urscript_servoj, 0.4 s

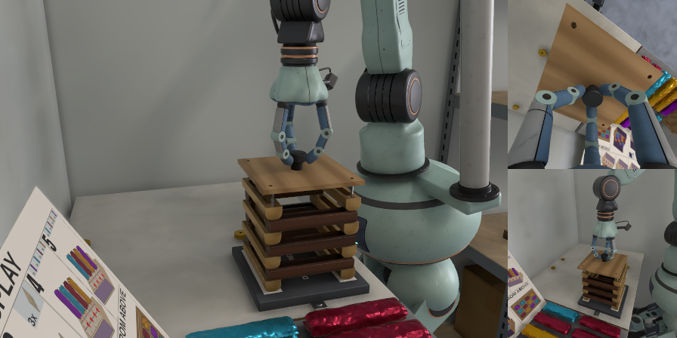R joints -37 -4 123 -6 54 -49, 266 202 235, 0 0 -100, 0 100 0, 26, tips 0 -21 147, 19 10 147, -19 9 147. Torso joints 248. Base. Camera 537 885 444, -26 -92 -31, -96 27 0
servoj([-0.6501, -0.0672, 2.1476, -0.1130, 0.9392, -0.8604])
rq_move(209)
set_thumb([0.000, -0.021, 0.147])
set_index([0.019, 0.010, 0.147])
set_middle([-0.019, 0.009, 0.147])
set_torso([0.248])
set_base([0.000, 0.000, 0.0000])

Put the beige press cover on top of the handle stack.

servoj([-0.6373, -0.0769, 2.1765, -0.1060, 0.9254, -0.8793])
rq_move(235)
set_thumb([0.000, -0.012, 0.143])
set_index([0.003, 0.002, 0.140])
set_middle([-0.003, 0.002, 0.140])
set_base([0.000, 0.000, -0.0001])
